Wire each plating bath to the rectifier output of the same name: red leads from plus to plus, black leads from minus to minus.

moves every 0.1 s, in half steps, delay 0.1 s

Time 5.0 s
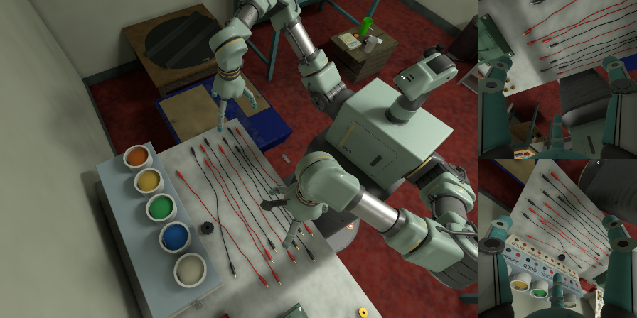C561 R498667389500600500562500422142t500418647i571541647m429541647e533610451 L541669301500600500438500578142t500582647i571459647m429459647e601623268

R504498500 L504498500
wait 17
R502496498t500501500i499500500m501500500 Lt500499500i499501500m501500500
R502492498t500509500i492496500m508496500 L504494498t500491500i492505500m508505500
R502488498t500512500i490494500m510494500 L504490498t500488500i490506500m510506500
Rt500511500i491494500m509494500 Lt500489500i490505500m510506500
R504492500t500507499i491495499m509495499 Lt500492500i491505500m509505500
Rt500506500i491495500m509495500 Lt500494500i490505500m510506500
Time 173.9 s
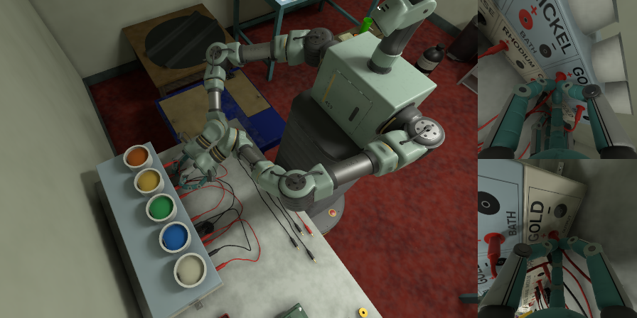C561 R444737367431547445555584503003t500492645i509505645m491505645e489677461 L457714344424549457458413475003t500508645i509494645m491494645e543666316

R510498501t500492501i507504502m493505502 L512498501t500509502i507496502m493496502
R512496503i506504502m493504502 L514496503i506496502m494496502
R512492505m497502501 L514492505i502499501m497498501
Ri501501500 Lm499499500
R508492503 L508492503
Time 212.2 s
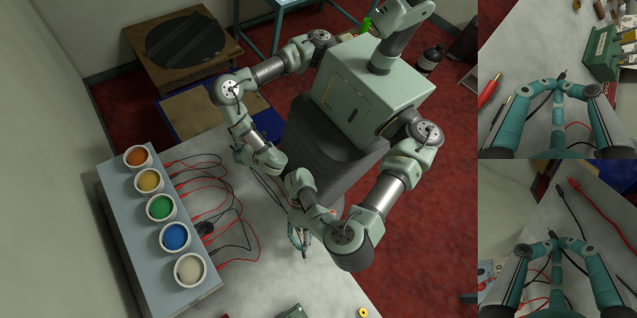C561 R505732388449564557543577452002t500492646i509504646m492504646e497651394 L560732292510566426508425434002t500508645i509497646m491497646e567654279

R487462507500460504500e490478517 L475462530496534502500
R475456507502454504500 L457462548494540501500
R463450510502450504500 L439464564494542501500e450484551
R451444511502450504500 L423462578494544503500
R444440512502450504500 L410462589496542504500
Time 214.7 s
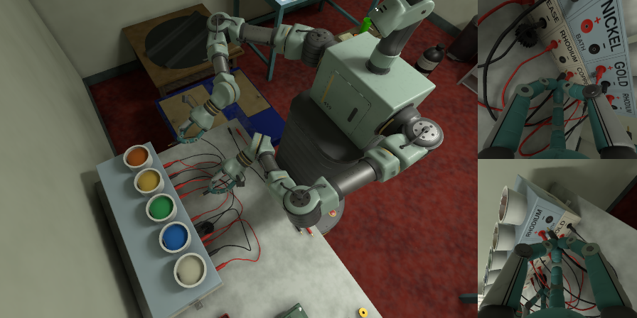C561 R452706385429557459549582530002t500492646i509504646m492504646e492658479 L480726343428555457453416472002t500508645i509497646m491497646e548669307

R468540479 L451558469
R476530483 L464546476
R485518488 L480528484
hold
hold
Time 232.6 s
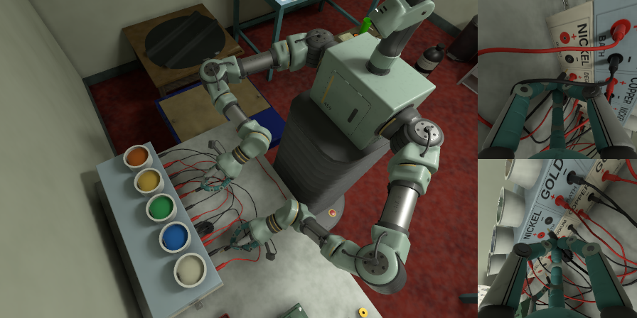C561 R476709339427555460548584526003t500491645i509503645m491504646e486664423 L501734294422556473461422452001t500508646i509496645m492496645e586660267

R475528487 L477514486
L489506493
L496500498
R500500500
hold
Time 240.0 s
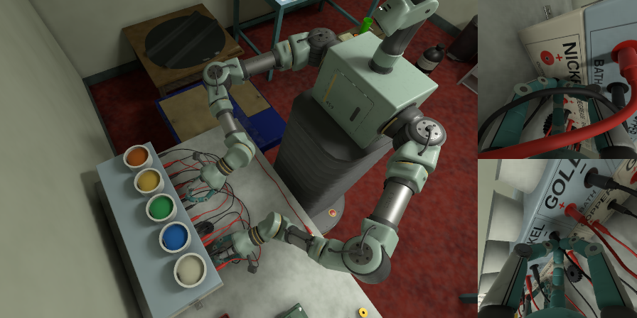C561 R463714332425550457543587525004t500494644i510507645m492507645e487667422 L485736285417546469470416455005t500510645i510496645m490496646e579666272

Lt500508502i505495501m495495501
Lt500507502i502498500m498498500
Lt500507502i501500500
Lt500507502i499501500m501501500
Lt500507503
R475500493 L498498500t500503501i498501499m502502499
R488498501 L508496505t500498500i494504497m506504497
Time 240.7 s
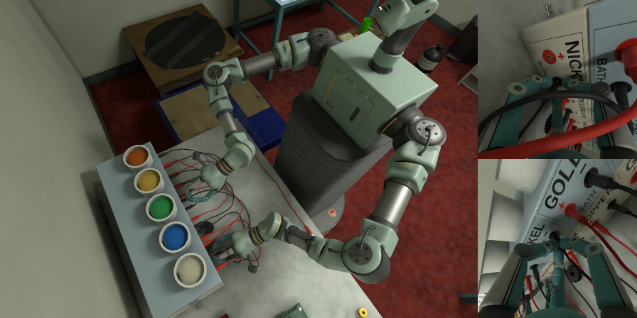C561 R463714332425550457543586525004t500494644i510507645m492507644e487667422 L486737286417547469470416455019t500516645i516491647m484491647e579666272

R499498506m504495499 L517496510t500497499
R505498509t500496501i498498500m500497500 L525496515e509496493
R509498509t500491502i503502501m496501501 L528496519t500503502i503498502m497497502
R509496509t500489502i506504502m493503502 L528494519t500505502i505496502m496496502
R511496507i507504502m493504502 L522494516t500505502i505495503m495495502
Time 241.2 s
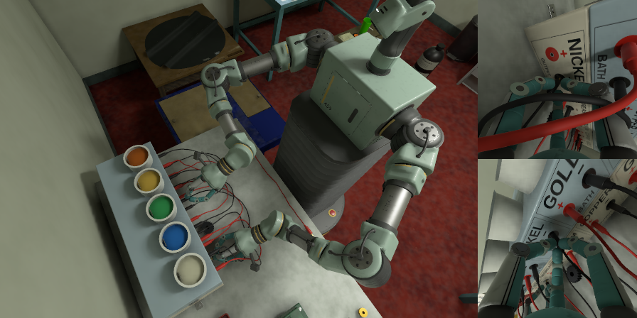C561 R463714332424549457543587524009t500487646i510506645m489506645e487668423 L488737287417547469469416455015t500516646i513493645m487493646e580666271

R511494507 Lt500501501i502498501m498498501
R512492505t500499500i502501500m498501500
Lt500499500i499501500m501501500
Rm501500500
hold
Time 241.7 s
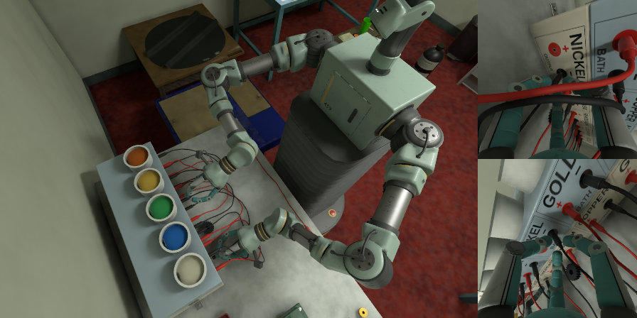C561 R465713333424549457542587524021t500482647i516509646m484509647e487668423 L490736289417547469470416455021t500518647i516491647m484491647e582666270

hold
L506502505498498504500
L509506507495498508500
L513512511495496510500
L513512511495496512500t500499500i499500500
hold
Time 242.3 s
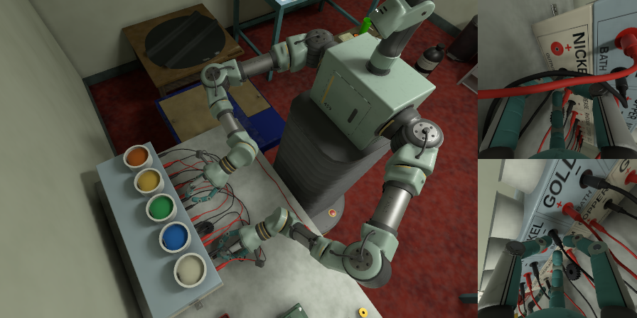C561 R465713333424549457542587524020t500482647i516509646m485509647e487668423 L491737289416544467473414456020t500518647i515491647m485491647e582668270

L506504505
hold
hold
hold
Lt500495500i496503500m504502500
Lt500494500i495503500m505503500
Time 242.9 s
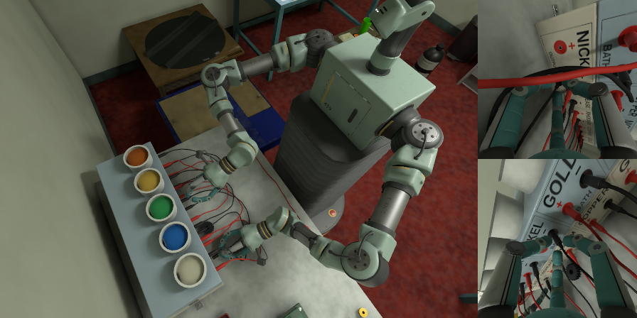C561 R465713333424549457542587524020t500482647i516509646m485509647e487668423 L492738290415541466476413457019t500517647i515491647m485491647e583672271

Lt500494500i495503500m505503500
Lt500494499i495503499m505503499
Lt500499499i495503499m505503499
Li497502500m505503500
Lt500496499i495503498m504502498
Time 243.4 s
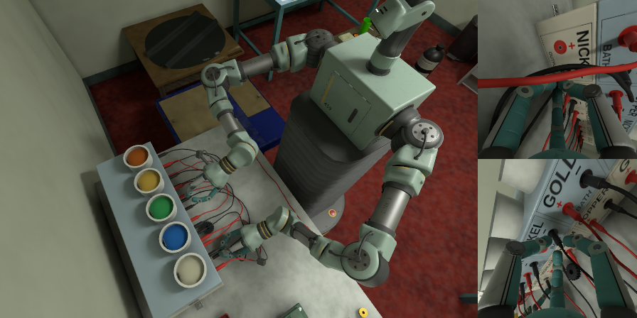C561 R465713333424549457542587524020t500482647i516509646m485509647e487668423 L492738290415541466476413457005t500510647i509495647m490495647e583672271

Lt500492497i491505495m508504495
Lt500490496i487507492m512506492
L496494500t500491496
L494492497
L488492495
L485492492
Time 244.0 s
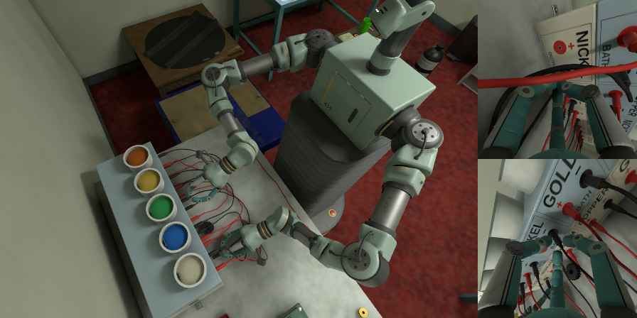C561 R465713333424549457542587524020t500482647i516509646m485509647e487668423 L492738290415541466476413457001t500507646i508495647m491495647e583672271

L481494490
R500498502 L479496488
L475496487
L473498485
L473498487
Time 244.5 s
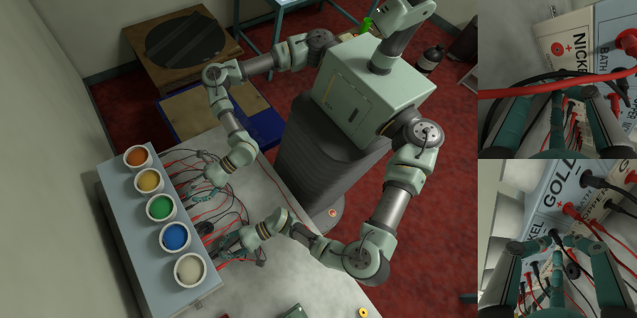C561 R465713334424549457542587524020t500482647i516509646m485509647e487668423 L491737288415541466476413457001t500505645i508495647m491494647e582671271

L471500485
hold
L475504485
L477506490t500501501i491505495m509506495
Li492505496m508505496
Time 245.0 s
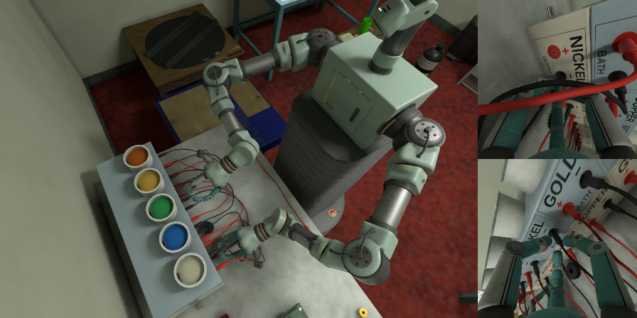C561 R466713334424548457542588524020t500482647i516509646m485509647e487668423 L489737288415541466476413457000t500501642i508495647m491494646e581671271

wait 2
L486506497
L496504502t500502502
L501504506t500505503i495503497m504503497
L505502507t500511504i502499499m498499499
L505498509t500515504i506496500m494496500e498498502
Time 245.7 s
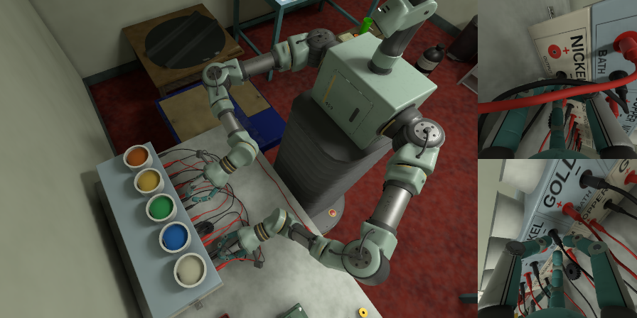C561 R465713333424549457542587524020t500482647i516509646m485509647e487668423 L490737288415541466476413457000t500503643i509496647m491495646e582671271

L505494509t500515504i507495501
L503490506t500515504i506495501m495497501
Lt500505501i502498500m498499501
Lt500500499
Lt500498500
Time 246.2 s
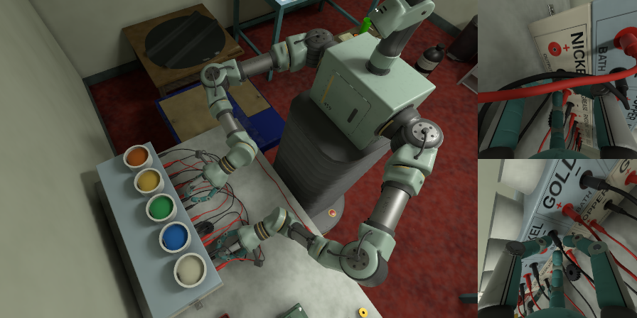C561 R465713334424549457542587524020t500482647i516509646m485509647e487668423 L490737289415541466476413457022t500520647i516491647m484491647e582671271

Lt500498500
hold
R506496505 L506494503
R523482514 L519482512
R546468525500502500500 L538466522
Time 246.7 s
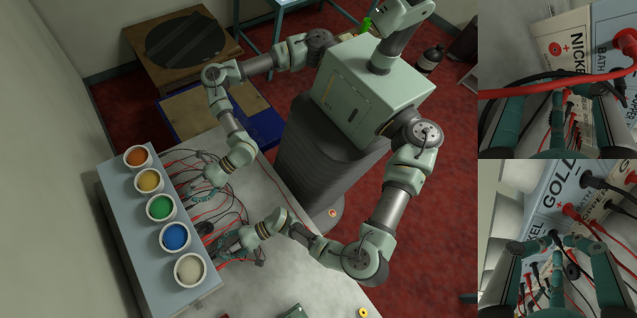C561 R465713334424549457542587524020t500482647i516509646m485509647e487668423 L491737289415541466476413457020t500518647i516491647m484491647e582671271

R570450538500508498500e498492498 L559450532
R584442545498518496500e504498480 L572438540500498500500
R576448546499530494500 L578432544502490498500
R562464543499540494500 L578432544503480494500e509498495
R547480545499546492500e514504445 L568440541507468491500e491514509
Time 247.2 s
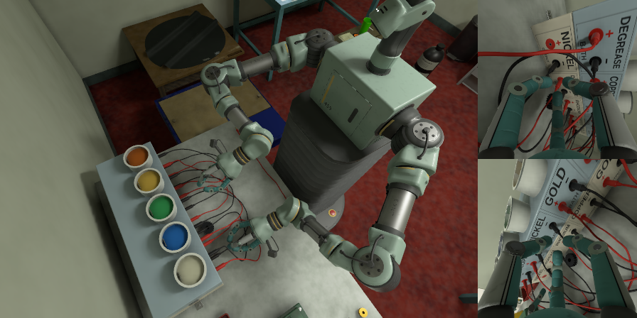C561 R477705341421550464546586519020t500482647i516509646m485509647e487667422 L501728295416541464476413456020t500518647i516491647m484491647e587669268

R541492551497548492500e510468443 L560452537507458489500e474530521
R538498560497546492500e504414442 L555464530507454487500
R539502570497546492500e507370436 L558474524507450487500
R537510584499548492500 L567480517507450487500
R538514595499550492500e523352438 L575484510507450487500e481556532
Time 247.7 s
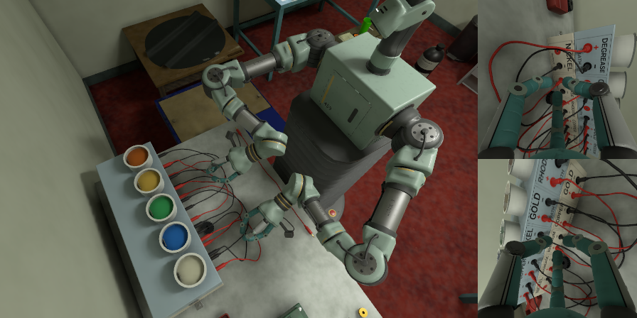C561 R484705351417554486554584504020t500482647i516509646m485509647e489660412 L513720300432549446483418446020t500518647i516491647m484491647e584674270

R536518600499550492500e525382450 L580490504507454487500e471514523
R532520600499548492500 L578492500507458489500e446444514
R531522602497546492500 L581494496507460489500e424376514
R531526606497546492500 L587494491507456489500e411336525
R532530612497548492500 L596496490505452486500e411338541
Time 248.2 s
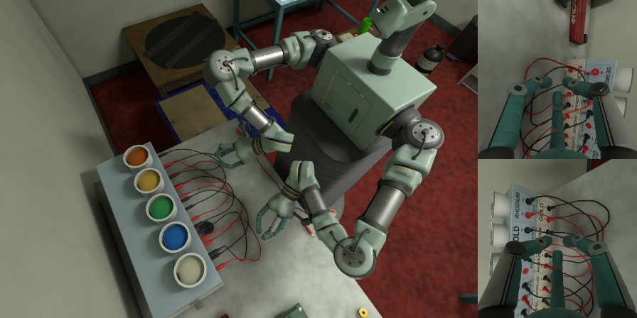C561 R490709369419558510557581486020t500482647i516509646m485509647e493638403 L528720300453558434493422437020t500518647i516491647m484491647e578674275

R532532614499548490500 L599498494506448485500e418356552
R532534614499548490500e490508521 L596500504506446485500e427386561
R531534610499548490500e485518529 L587502517508446485500e441422562
R529536606497550490500e480524538 L575506528508446485500e454452553
R526534599497550492500e477526544 L567508535510446485500e465474545
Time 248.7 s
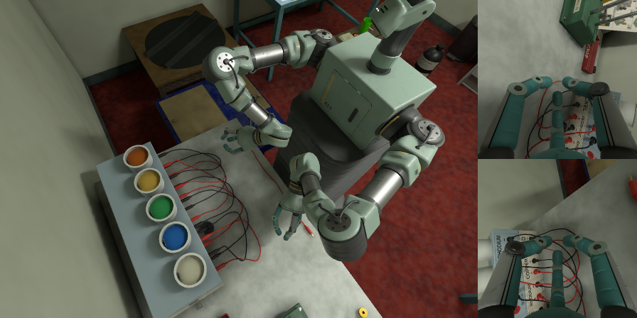C561 R496715391429563532554577468020t500482647i516509646m485509647e493635404 L545721301480564426507426433020t500518647i516491647m484491647e562648284

R525532591497550492500 L558508536510448485500e475488531
R521530583499548492500 L553510534509448487500e484498518
R519528570499548490500 L545510527509448487500
R514524560497548490500 L538510520509450487500
R507522547497548490500 L531514509510450485500
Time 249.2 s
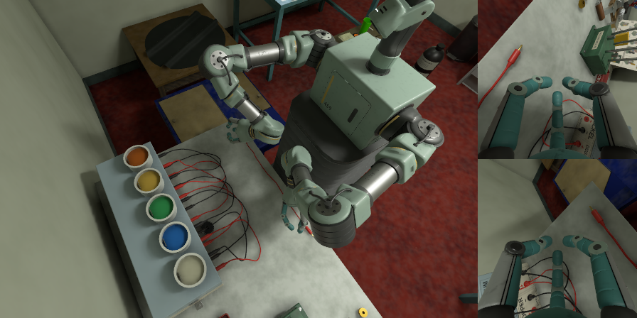C561 R500722407446567551546574451020t500482647i516509646m485509647e489639412 L556723307511569429523428434020t500518647i516491647m484491647e556644291

R502524536497546492500 L526518499510452485500
R499520526499540492500 L519518492507460489500
R498514516498526496500 L513512493505472492500
L506506497
hold
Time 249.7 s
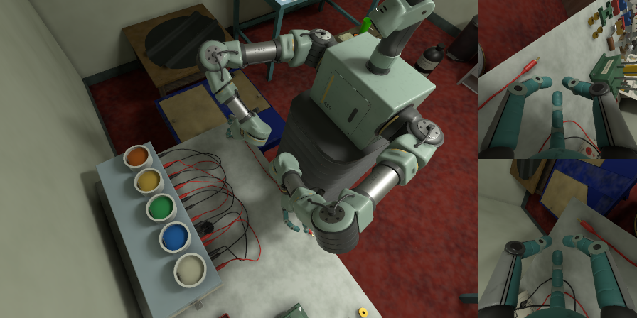C561 R500726414465570562535571439020t500482647i516509646m485509647e486642420 L561726307534571438534429438020t500518647i516491647m484491647e559646288

hold
L502498500
hold
hold
hold
R502498498 L502498498
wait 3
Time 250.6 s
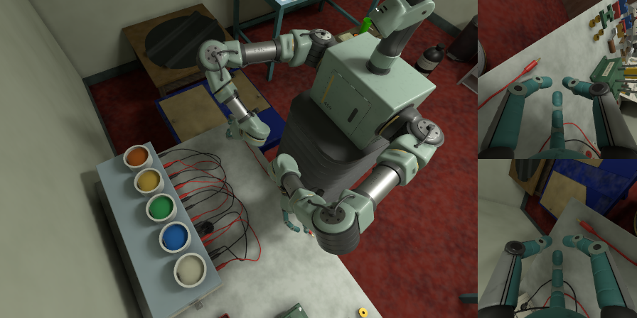C561 R500726414465571562535571438020t500482647i516509646m485509647e486643421 L561726307535571439535429439020t500518647i516491647m484491647e559647287

hold
R526512505504500502500t500502500i498499500m501499500 L519512514496498500500t500499500m501501500e491524511
R547528509508500505500t500503499i496498499m504497498 L533528528492496497500t500496498i495503498m506503497
R563552513514502505500t500502500i498499500m501499500 L544552539488494495500t500498500i498501500m502501500
R561568511515502508500t500502499i497498499m504498498e522580426 L544568539487494493500t500497499i497502498m504502498
R547572509513502507500t500499500i501500500m499500500 L533572530487494493500t500497499i496502498m504502498
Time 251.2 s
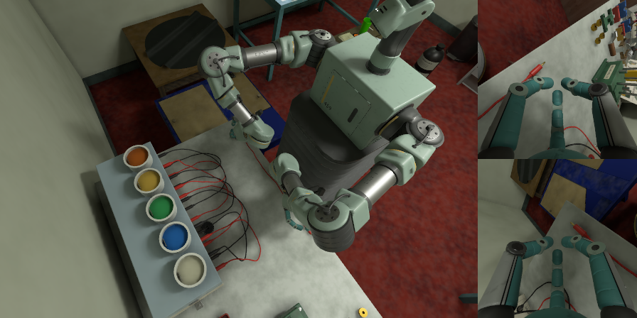C561 R505729414464568564533573440015t500484646i513508646m487508646e487646415 L564730310537569437535427441014t500515646i513492646m488493646e557650290

R532568505512502505500t500500501i501500501m499500501 L522568520489496493500t500501501i501500501m499499501
R518554504t500499501 L511554511t500502501i502499502
R508542503504500502500 L508542505496498498500
R504530502 L504530502
R502518500 L504518500
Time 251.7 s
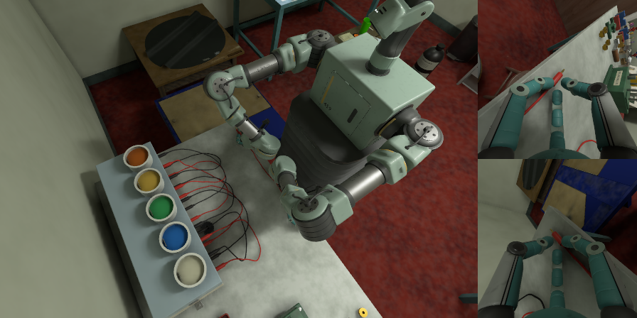C561 R511741416463562569530578446016t500484647i514508647m486508647e491659407 L568742313541563434533422447014t500516647i513492646m487492647e552662298

R502510500 L502510500m499500500
Rm500502500 Lm499498500
Ri499503500 Li501497501
Rm500504501 Lm499496501
Rt500505500i496502501m504502501 Lt500496500i497498501m503498501
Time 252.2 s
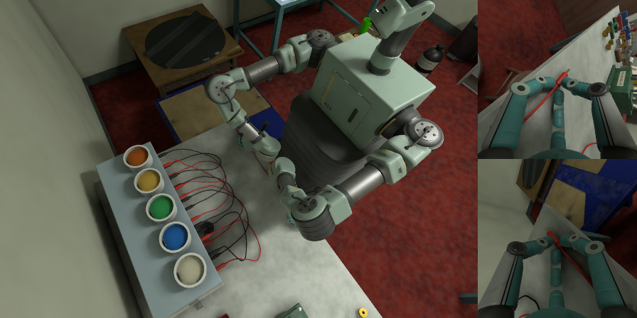C561 R511744416462562569530579446014t500484647i514505646m486505646e491661406 L568744314542562434534422447013t500516647i513495646m487495646e552664298

Ri495501501m505501501 Lt500495500i496499501m504499501
Rt500506500 Lt500495500i496499501
Rt500503499i496501499m504501499 Lt500499500i498498500m502498500
Rt500505498i493499497m507499497 Lt500496498i494501498m506501498
hold
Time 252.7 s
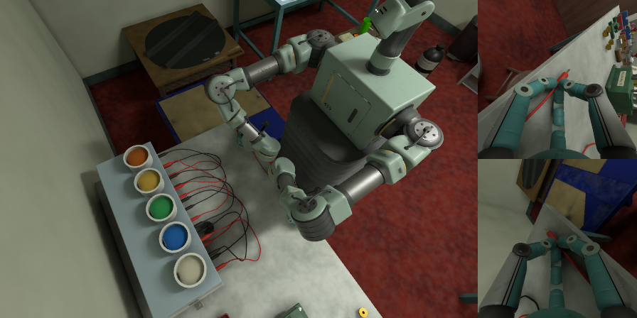C561 R511744416462562569530579446005t500490647i510503646m490503646e491661406 L568744313542562434534422447006t500511647i510497646m489497646e552664298

Lt500496498
R502496502t500504498 L502496500i495500498m505500498
R502492502 L502494500
R502488502 L502488500
R502482500 L502482500
R502470498498500500500 L502470502502500502500e503480492
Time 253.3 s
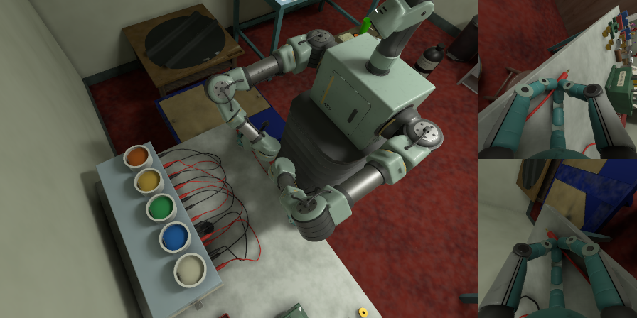C561 R511744416462562569530579446003t500491646i509503646m491503646e491661406 L568744313542562434533422447003t500509645i509497646m491496646e552664298

R504458496496500498500 L502458504504500502500e503466488
R505440494492500497500 L499440508506500505500e506454483
R507430493490500495500 L497430508508500505500e506442485
R505442492 L497442508508500505500
R504462496
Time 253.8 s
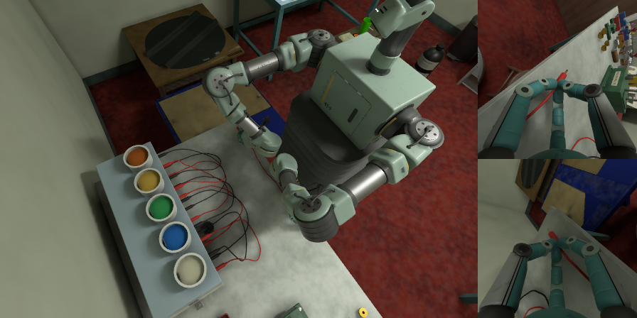C561 R511736415463565567531576443002t500492646i509503646m491503646e490653407 L568736314541565436535424445002t500508645i509496646m491496646e553657296

hold
hold
R502496500
hold
hold
